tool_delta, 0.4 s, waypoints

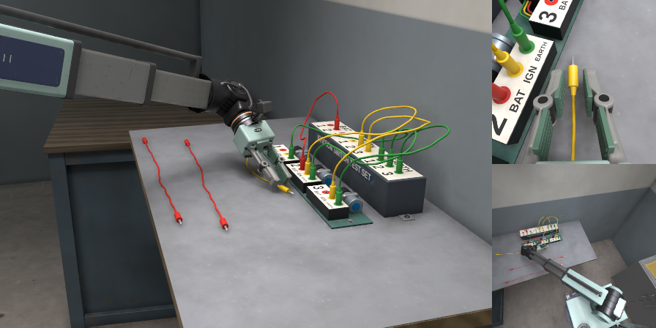R 69 449 1111, 47 58 -67, -81 0 -58, 19. Base. Camera 478, 0 35 94, 100 0 0

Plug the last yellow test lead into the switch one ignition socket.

R494500512500500500500
